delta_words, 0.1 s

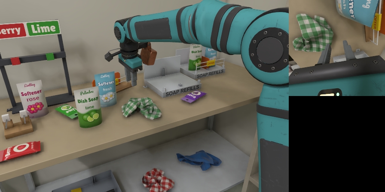R -64 343 872, -1 97 22, -56 -19 80, 35. Base. Camera 457, -1 43 90, 100 2 0

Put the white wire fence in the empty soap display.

R left 36 up 7 away 47 ccw 4 tipright 6 B500500500
